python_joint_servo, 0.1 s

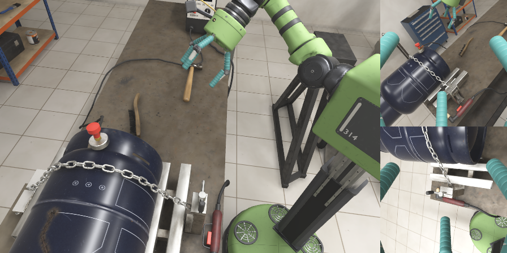R joints 24 114 12 124 -78 71 52, 426 -356 1376, 69 -4 -72, -20 -97 -13, 99. L joints 68 44 -7 122 -59 68 6, 336 83 1503, 9 -99 -7, -99 -9 8, 102. Torso joints 861. Camera 776 39 1765, -45 -50 -74, -78 62 6
right.servo_j([0.412, 1.993, 0.212, 2.158, -1.359, 1.244, 0.908])
right.gripper.move(0.099)
left.servo_j([1.188, 0.761, -0.128, 2.131, -1.027, 1.180, 0.097])
left.gripper.move(0.102)
torso.move(0.861)

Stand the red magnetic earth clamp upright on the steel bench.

right.servo_j([0.047, 2.148, 0.303, 1.945, -1.339, 1.099, 1.010])
right.gripper.move(0.091)
left.servo_j([1.188, 0.760, -0.128, 2.128, -1.026, 1.181, 0.094])
